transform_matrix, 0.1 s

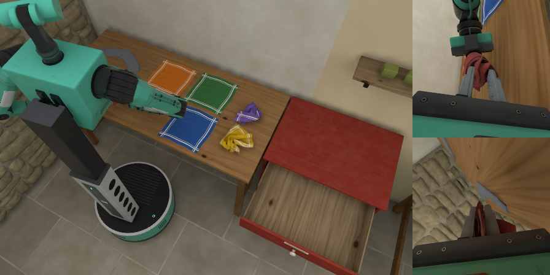R 439 118 886, 35 88 -32, -48 -13 -87, 13. L 335 150 929, 55 -77 -31, -34 14 -93, 24. Base. Camera -537 -849 2385, 48 20 -85, 34 -94 -4
right matrix: 0.803 -0.485 0.347 0.439 -0.457 -0.126 0.881 0.118 -0.383 -0.866 -0.322 0.886; gripper: 0.013
left matrix: -0.763 -0.336 0.552 0.335 -0.620 0.138 -0.773 0.150 0.184 -0.932 -0.314 0.929; gripper: 0.024
base: 0.000 0.000 0.000

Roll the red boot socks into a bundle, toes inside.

right matrix: 0.803 -0.485 0.347 0.439 -0.457 -0.125 0.881 0.118 -0.384 -0.865 -0.322 0.886; gripper: 0.010
left matrix: -0.763 -0.337 0.551 0.337 -0.619 0.138 -0.773 0.154 0.185 -0.931 -0.314 0.929; gripper: 0.032
